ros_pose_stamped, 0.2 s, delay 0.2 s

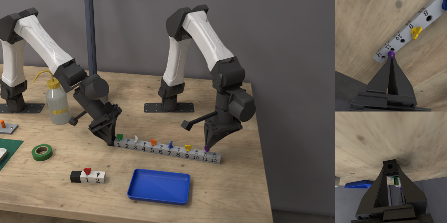R 280 92 20, 16 59 -79, -97 25 0, 25. L 358 412 55, 1 0 -100, -95 -33 -1, 2. Camera 1117 256 710, -82 3 -57, 3 100 1
right_pose: {position: {x: 0.2795, y: 0.0924, z: 0.0196}, orientation: {x: -0.579, y: 0.749, z: 0.196, w: 0.255}}
right_gripper: {position: 0.0247}
left_pose: {position: {x: 0.3585, y: 0.4121, z: 0.0546}, orientation: {x: -0.814, y: 0.580, z: -0.002, w: 0.004}}
left_gripper: {position: 0.0025}

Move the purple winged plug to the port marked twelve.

right_pose: {position: {x: 0.2793, y: 0.0922, z: 0.0196}, orientation: {x: -0.579, y: 0.749, z: 0.196, w: 0.255}}
right_gripper: {position: 0.0143}
left_pose: {position: {x: 0.3636, y: 0.4349, z: 0.0523}, orientation: {x: -0.815, y: 0.579, z: -0.002, w: 0.004}}
left_gripper: {position: 0.0000}
